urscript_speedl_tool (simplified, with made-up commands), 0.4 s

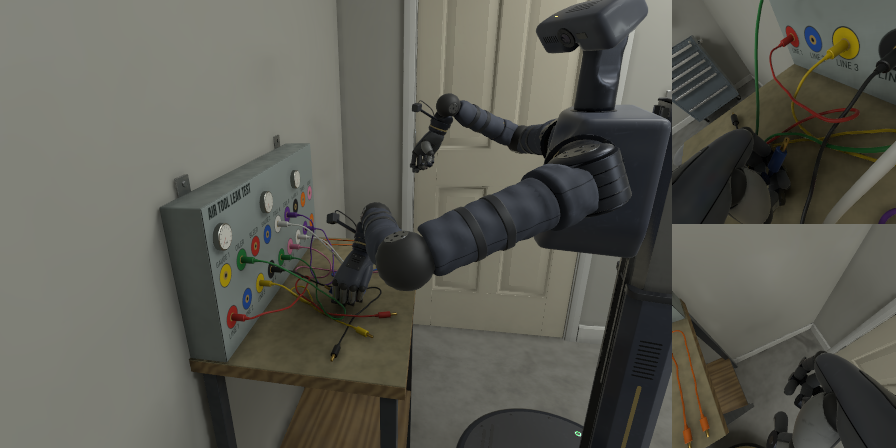R 261 319 1298, -14 85 -50, -40 42 82, 11, tips 17 28 106, 17 66 108, 6 43 74, -10 40 66, -22 39 60. L -12 511 823, -17 98 9, 42 0 91, 0, tips 12 -51 102, 21 -40 102, 7 -45 63, -10 -42 57, -22 -41 51. Base. Camera 1369, -2 35 94, 100 5 0

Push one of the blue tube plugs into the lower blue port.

right: speedl(in_tool([0.000, 0.000, 0.000, 0.00, 0.00, 0.00]), a=5)
right: rq_move(226)
right: set_thumb([0.000, 0.000, 0.000])
right: set_index([0.000, 0.000, 0.000])
right: set_middle([0.000, 0.000, 0.000])
right: set_ring([0.000, 0.000, 0.000])
right: set_little([0.000, 0.000, 0.000])
left: speedl(in_tool([0.000, 0.000, 0.000, 0.00, 0.00, 0.00]), a=5)
left: rq_move(191)
left: set_thumb([-0.005, 0.086, 0.022])
left: set_index([-0.012, -0.071, 0.019])
left: set_middle([-0.002, 0.001, 0.020])
left: set_ring([0.000, 0.004, 0.010])
left: set_little([0.001, 0.002, 0.008])
set_base([0.000, 0.000, 0.000])
